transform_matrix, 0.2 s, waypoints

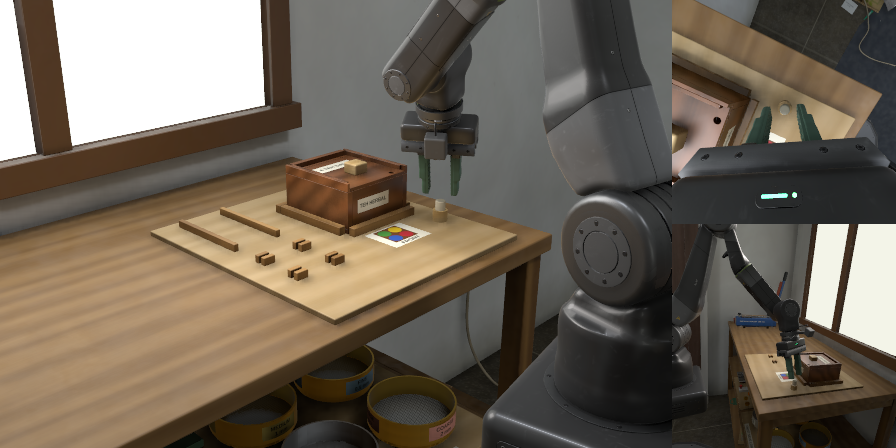R 441 -258 69, 10 -28 -95, -94 -34 0, 34. Base. Camera -143 815 474, 55 -75 -36, -81 -59 -1
matrix: 0.326 -0.940 0.102 0.441 -0.897 -0.342 -0.279 -0.258 0.297 -0.001 -0.955 0.069; gripper: 0.034
base: 0.000 0.000 0.000

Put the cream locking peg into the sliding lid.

matrix: 0.325 -0.940 0.102 0.440 -0.898 -0.340 -0.278 -0.258 0.296 -0.001 -0.955 0.064
